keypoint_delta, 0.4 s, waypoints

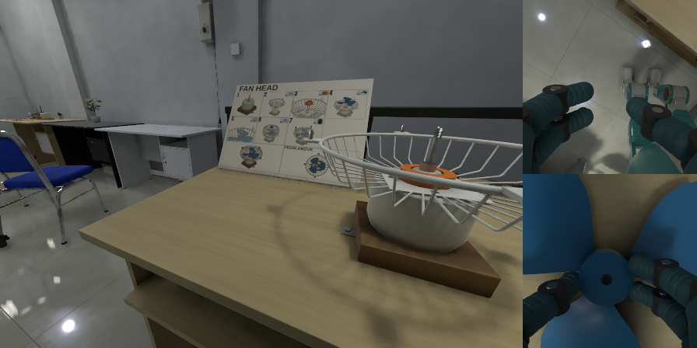R 633 158 365, 10 98 16, 97 -6 -24, 35, tips 0 -30 145, 12 22 147, -12 22 146. L -283 -98 129, 0 100 0, 99 0 13, 25, tips 0 22 145, 12 -21 146, -12 -21 146. Base. Camera 196, 0 34 94, 100 0 0

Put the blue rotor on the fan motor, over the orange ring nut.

R499482500516498495482501505t500512497i500487496m500493497 L500500500505500501496500500t500499501i500500500m500500500
